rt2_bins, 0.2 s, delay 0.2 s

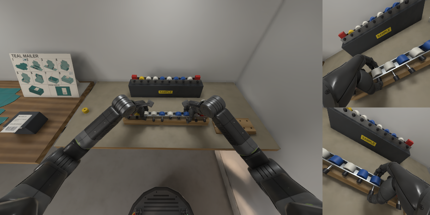R 508 -150 69, 1 21 -98, 100 -2 0, 61, tips 15 5 124, 24 79 125, 6 83 125, -10 40 66, -21 39 59. L 511 92 67, 0 -21 -98, -100 2 0, 38, tips 16 -22 123, 23 -75 125, 6 -75 124, -10 -40 63, -21 -39 57. Base. Head 0 45. Camera 91 0 585, 68 0 -73, 0 -100 0

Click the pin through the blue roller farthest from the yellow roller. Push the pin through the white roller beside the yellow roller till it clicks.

0 129 128 127 128 128 128 194 128 133 124 127 118 124 127 119 124 128 128 126 129 129 127 128 128 128 128 128 128 195 128 128 128 128 128 128 128 127 128 128 128 127 128 128 127 128 128 128 128 128
